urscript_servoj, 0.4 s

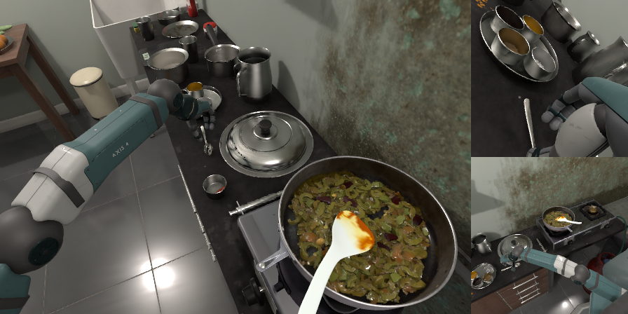R joints -85 63 31 49 -5, 113 787 34, 5 0 -100, 2 100 0, 38, tips 15 20 124, 21 73 125, 4 73 125. Torso joints 477. Camera 482 286 589, -32 58 -74, 92 38 -10
servoj([-1.4879, 1.0985, 0.5439, 0.8516, -0.0848])
rq_move(154)
set_thumb([0.015, 0.020, 0.124])
set_index([0.021, 0.073, 0.125])
set_middle([0.004, 0.073, 0.125])
set_torso([0.477])

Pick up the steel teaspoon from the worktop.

servoj([-1.4874, 1.1015, 0.5927, 0.7994, -0.0851])
